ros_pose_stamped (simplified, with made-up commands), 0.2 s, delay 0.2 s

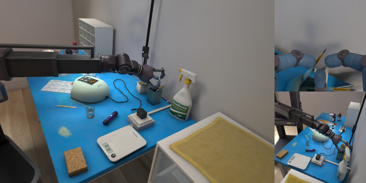R 608 753 784, 41 80 -44, 91 -40 12, 17, tips 0 -16 133, 14 8 133, -14 8 132. Camera 941 -5 1170, -45 74 -50, 81 57 11
pose: {position: {x: 0.6078, y: 0.7534, z: 0.7839}, orientation: {x: -0.691, y: -0.492, z: -0.470, w: 0.245}}
gripper: {position: 0.0168}
thumb: {thumb_x: 0.0000, thumb_y: -0.0164, thumb_z: 0.1326}
index: {index_x: 0.0143, index_y: 0.0081, index_z: 0.1325}
middle: {middle_x: -0.0143, middle_y: 0.0080, middle_z: 0.1322}

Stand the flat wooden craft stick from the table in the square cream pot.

pose: {position: {x: 0.6077, y: 0.7536, z: 0.8154}, orientation: {x: -0.690, y: -0.491, z: -0.471, w: 0.246}}
gripper: {position: 0.0167}
thumb: {thumb_x: 0.0000, thumb_y: -0.0165, thumb_z: 0.1326}
index: {index_x: 0.0148, index_y: 0.0082, index_z: 0.1327}
middle: {middle_x: -0.0144, middle_y: 0.0080, middle_z: 0.1322}
